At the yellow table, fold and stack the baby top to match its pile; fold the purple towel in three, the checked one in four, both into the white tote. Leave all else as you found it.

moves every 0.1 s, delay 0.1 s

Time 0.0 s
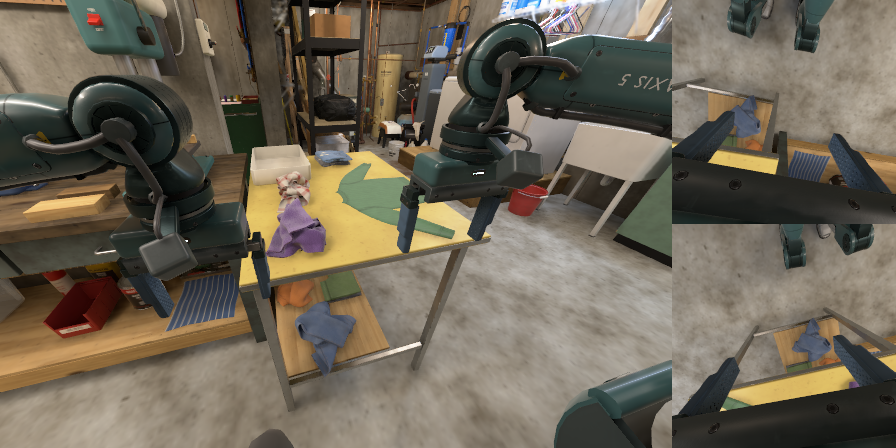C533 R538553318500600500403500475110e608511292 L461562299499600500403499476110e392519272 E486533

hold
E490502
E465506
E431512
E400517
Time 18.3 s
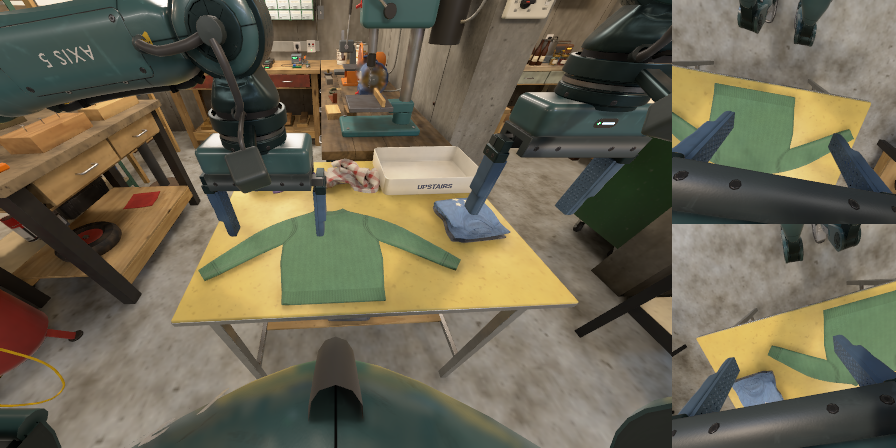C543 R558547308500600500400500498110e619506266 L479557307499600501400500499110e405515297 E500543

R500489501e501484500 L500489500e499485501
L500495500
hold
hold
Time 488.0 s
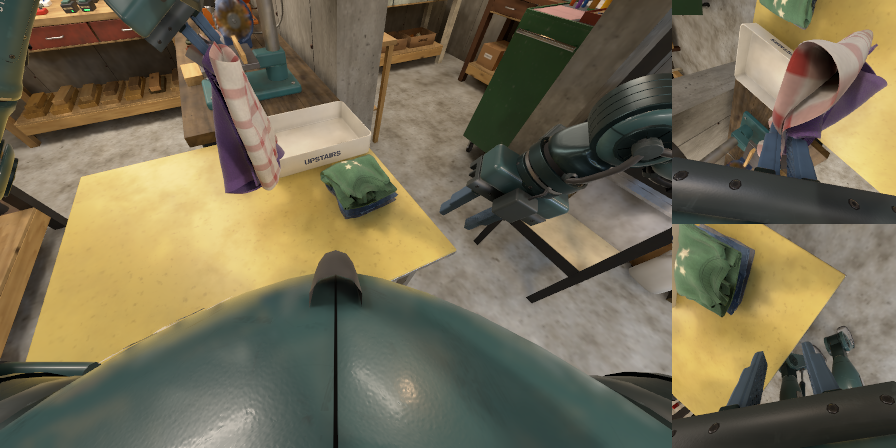C554 R551579311470593523587536467042e631542260 L453536360516580557429550450008e395541298 E500554

B504495484
B504494483
B504494483
B505494483
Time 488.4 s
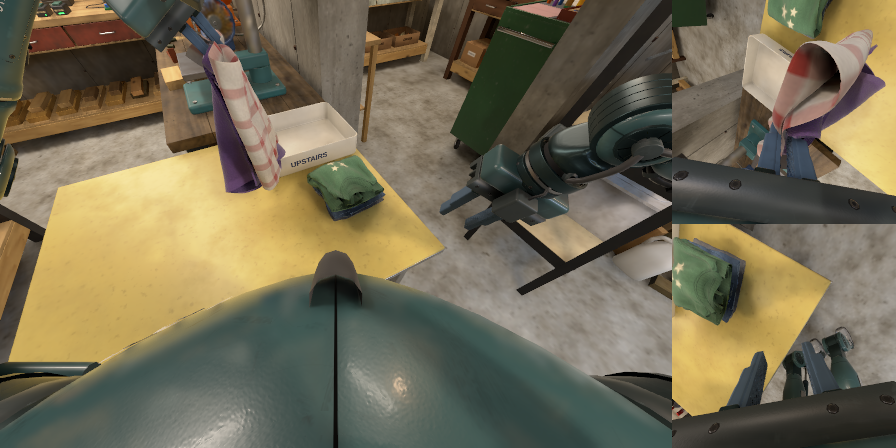C554 R551579311470593522587536467042e631542260 L453536360516580557429550450008e395541298 E500554

B505494483
B505494482
B504494482
B504494482
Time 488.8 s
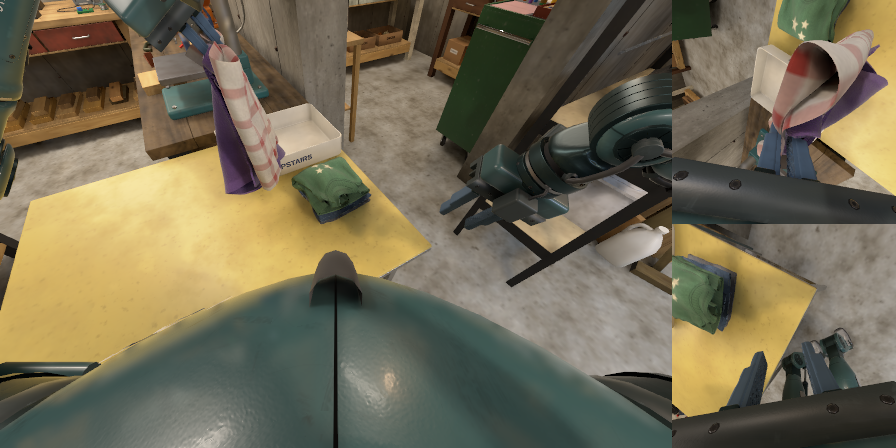C554 R550579311470593522587536467042e631542259 L453536360516580557429550450008e396541299 E500554

B504494483
B505494483
B505494483
B504494483
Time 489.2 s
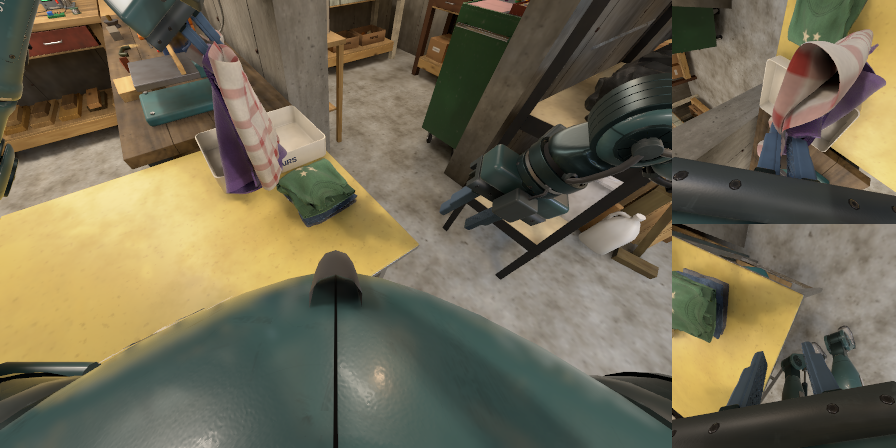C554 R551579311470593523587536467042e631542260 L453536360516580557429550450008e395541298 E500554

B504494484
B504494484
B504495485
B504495486
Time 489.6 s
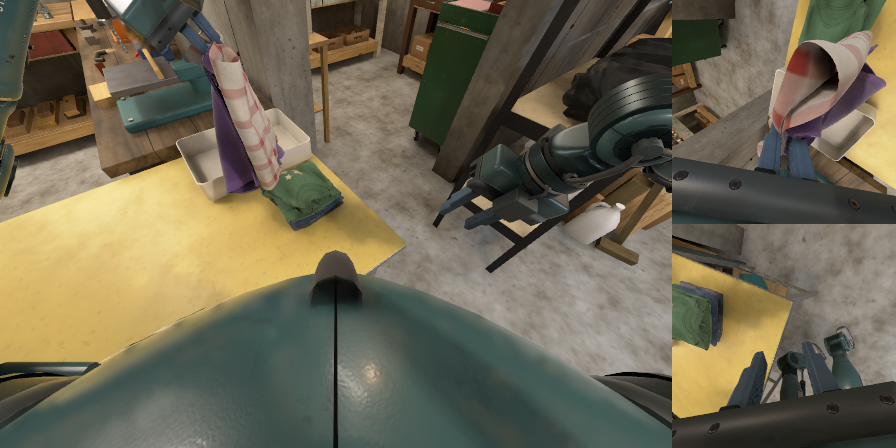C554 R551579311470593523587536467042e631542260 L453536360516580557429550450008e395541298 E500554

B503495486
B503495487
B503496488
B503497489
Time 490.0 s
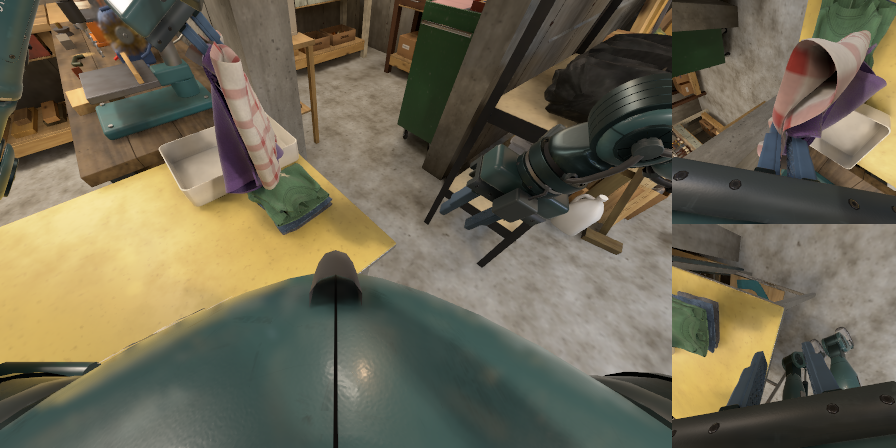C554 R550579311470593523587536467042e631542260 L453536360516580557429550450008e395541299 E500554

B503497490
B502497491
B502497492
B502497493
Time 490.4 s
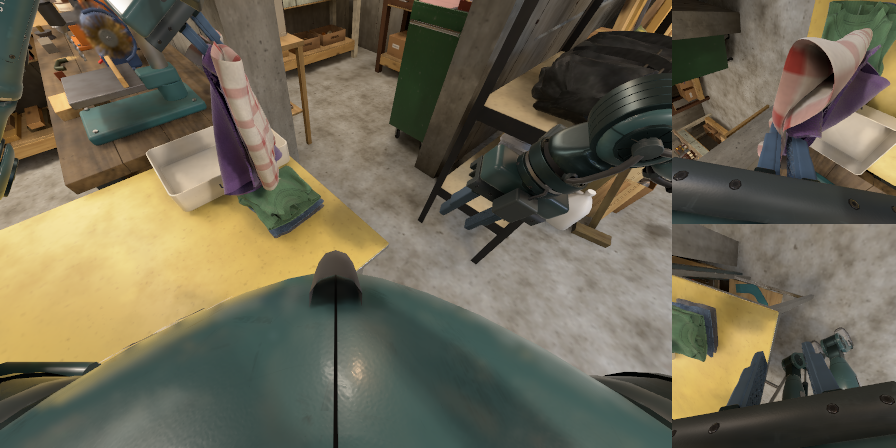C554 R550579311470593522587536467042e631542260 L453536360516580557429550450008e395541298 E500554

B502498495
B501499496
B501499497
hold
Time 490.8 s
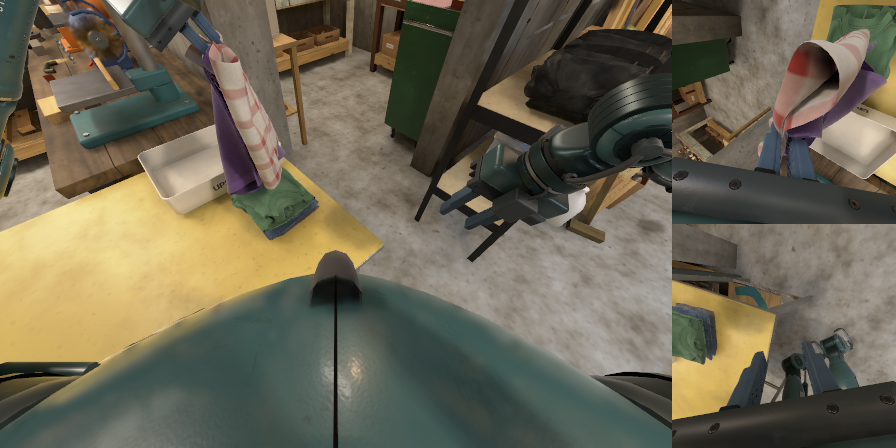C554 R550579311470593522587536467042e631542260 L453536360516580557429550450008e395541298 E500554

hold
hold
hold
hold
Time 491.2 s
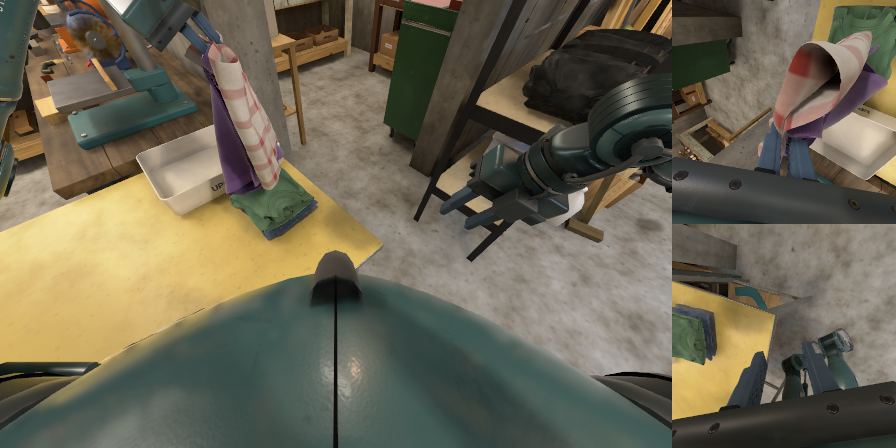C554 R550579311470593522587536467042e631542260 L453536360516580557429550450008e395541298 E500554

hold
L500500500
hold
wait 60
L500499500499501499500
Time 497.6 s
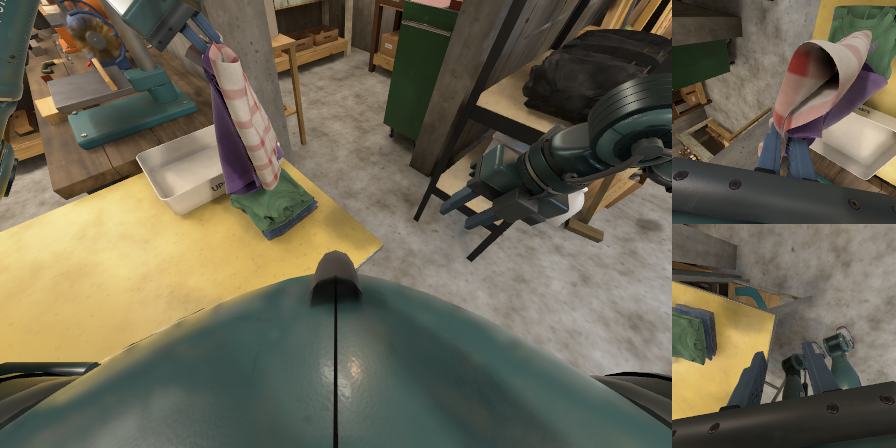C554 R550579311470593522587536467042e631542260 L453536360516580557429550450008e395541298 E500554

L500498500498502498500
L500497500497503497500
L500497500497503495500
L500497500496504495500
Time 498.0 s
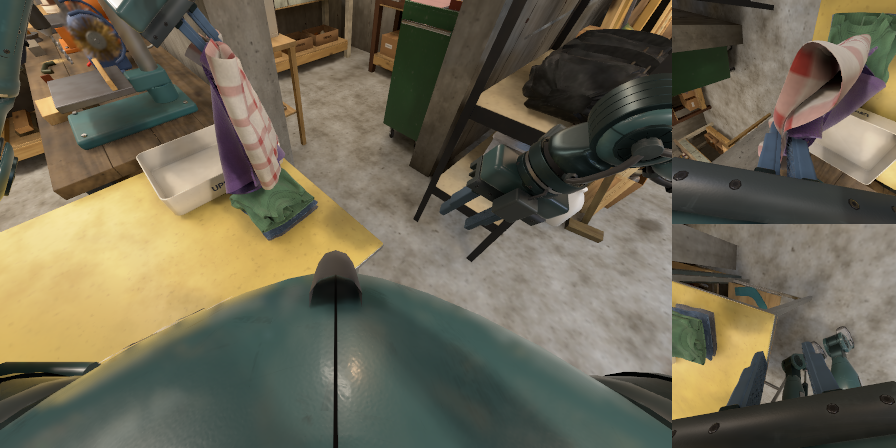C554 R550579311470593522587536467042e631542260 L453535360521582554430551450008e395541298 E500554

L500496500496504495500
L501496500496504495500
L500496500495504495500
L500496500495504495500
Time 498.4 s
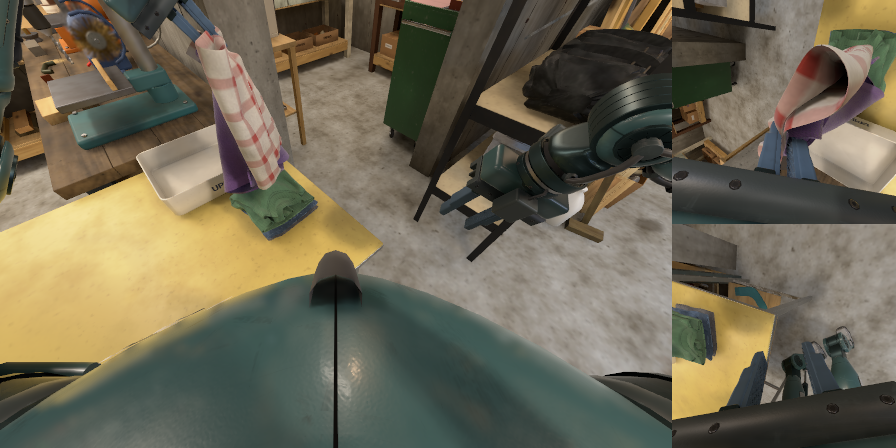C554 R550579311470593522587536467042e631542260 L453534360530583547431553451008e395541298 E500554

L500496500496504495500
L500497499496504495500
L500496499496504494500e498496499
L500497500497503496500e498494499
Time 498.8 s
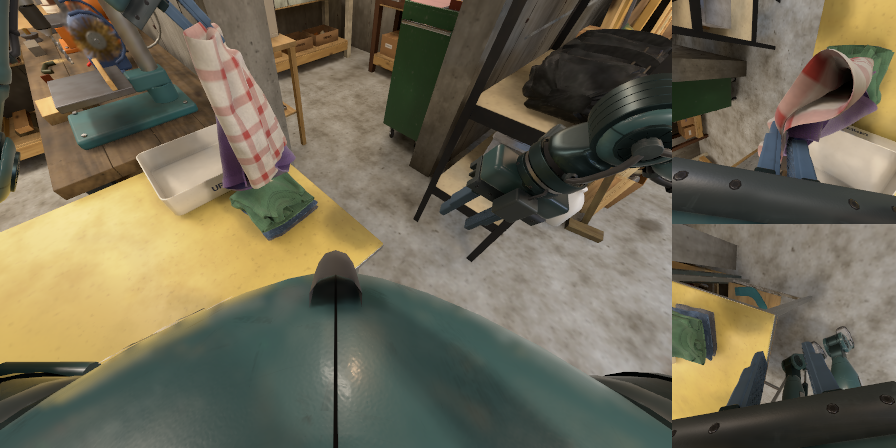C554 R550579311470593522587536467042e631542260 L453532360539583539432555451008e396540299 E500554

L499497500498502497500
L500499500e498496499
hold
hold
